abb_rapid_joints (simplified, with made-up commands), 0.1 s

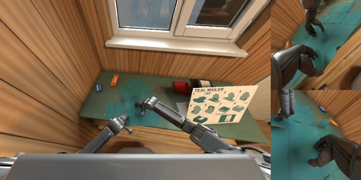R joints 23 23 -56 87 30 -49 3, 449 -33 16, -3 -4 -100, 69 72 -5, 40, tips 12 13 105, 18 65 105, 3 67 105, -10 66 102, -23 67 92. L joints -9 22 -41 116 -7 -69 34, 328 72 37, -10 3 -99, -97 23 10, 40, tips 13 -13 105, 20 -66 105, 3 -65 105, -10 -66 102, -23 -67 92. Torso joints 819. Base. Head 0 54. Camera 121 0 720, 59 0 -81, 0 -100 0
T_ROB_R: MoveAbsJ [23.0,23.3,-56.4,87.5,30.3,-49.1,3.0], v10, fine, tool0;
T_ROB_R: g_MoveTo 40.2;
T_ROB_R: Set_thumb [12.4,13.0,104.8];
T_ROB_R: Set_index [18.0,65.1,104.8];
T_ROB_R: Set_middle [3.1,66.6,104.7];
T_ROB_R: Set_ring [-10.4,65.6,102.3];
T_ROB_R: Set_little [-22.9,67.3,92.0];
T_ROB_L: MoveAbsJ [-8.8,21.9,-41.1,116.0,-6.9,-68.7,34.4], v10, fine, tool0;
T_ROB_L: g_MoveTo 39.8;
T_ROB_L: Set_thumb [12.7,-13.2,104.7];
T_ROB_L: Set_index [19.5,-65.9,105.4];
T_ROB_L: Set_middle [3.4,-65.3,105.3];
T_ROB_L: Set_ring [-10.4,-65.9,102.2];
T_ROB_L: Set_little [-22.7,-67.3,92.0];
Set_torso [819.0];
Set_base [0.0,0.0,0.0];
Set_head [-0.1,53.9];

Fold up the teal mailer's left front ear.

T_ROB_R: MoveAbsJ [23.3,22.6,-56.9,85.2,30.4,-49.5,2.7], v100, fine, tool0;
T_ROB_R: g_MoveTo 42.3;
T_ROB_R: Set_thumb [12.8,12.9,104.8];
T_ROB_R: Set_index [17.6,70.2,105.9];
T_ROB_R: Set_middle [4.1,64.5,106.7];
T_ROB_R: Set_ring [-10.4,65.1,102.2];
T_ROB_R: Set_little [-22.8,67.5,92.0];
T_ROB_L: MoveAbsJ [-8.4,20.2,-41.9,112.7,-8.1,-66.7,34.8], v150, fine, tool0;
T_ROB_L: g_MoveTo 40.3;
T_ROB_L: Set_thumb [12.8,-13.1,104.7];
T_ROB_L: Set_index [19.5,-65.8,105.5];
T_ROB_L: Set_middle [3.4,-65.4,105.3];
T_ROB_L: Set_little [-22.7,-67.5,92.0];
Set_torso [818.1];
Set_base [0.0,0.1,0.0];
Set_head [0.0,53.9];
